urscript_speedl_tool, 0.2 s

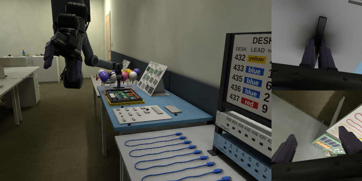R -234 101 637, 8 74 -67, 61 49 62, 94. L -168 472 1984, 0 100 0, -17 0 99, 14. Base. Camera 490, 0 25 97, 100 -1 0

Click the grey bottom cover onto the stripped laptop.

speedl(in_tool([0.000, 0.000, 0.000, 0.00, 0.00, 0.00]), a=5) # right
rq_move(0) # right
speedl(in_tool([-0.002, -0.027, -0.094, 0.00, 0.00, 0.13]), a=5) # left
rq_move(234) # left
set_base([0.000, 0.000, 0.00])
